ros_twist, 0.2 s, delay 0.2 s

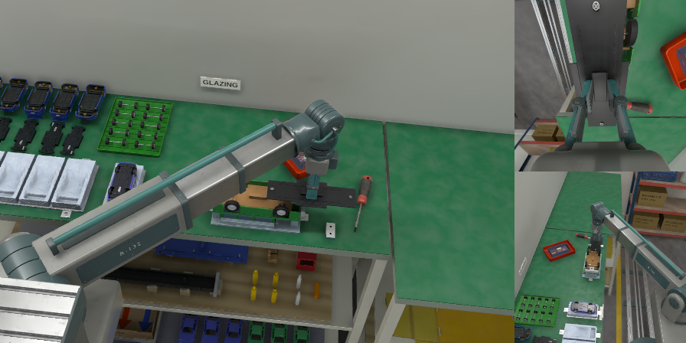R 484 -528 130, -4 0 -100, 100 0 -4, 21. Base. Camera -562 -425 1337, 67 2 -74, 9 -99 5

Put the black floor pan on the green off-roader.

twist: {linear: {x: -0.003, y: 0.205, z: -0.007}, angular: {x: -0.03, y: 0.05, z: 0.00}}
gripper: {position: 0.015}
cmd_vel: {linear: {x: 0.000, y: 0.000}, angular: {z: 0.00}}
